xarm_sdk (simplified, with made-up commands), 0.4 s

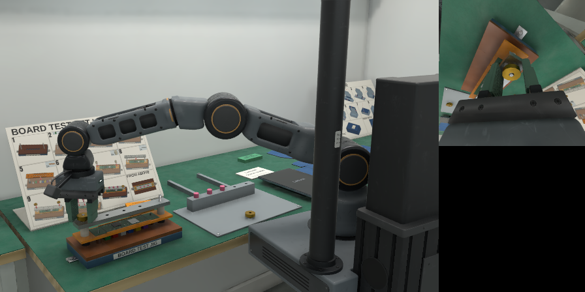R 318 571 906, 0 0 -100, 58 82 0, 36. Base. Camera -693 756 1322, 85 -47 -25, -48 -88 -1
arm.set_servo_cartesian([317.6, 570.7, 906.3, 179.7, 0.1, 144.9])
arm.set_gripper_position(325)
base.move(0.0, 0.0, 0.0)

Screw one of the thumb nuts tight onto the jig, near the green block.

arm.set_servo_cartesian([317.7, 569.9, 905.8, 179.7, 0.5, 195.8])
base.move(0.1, 0.0, 0.0)
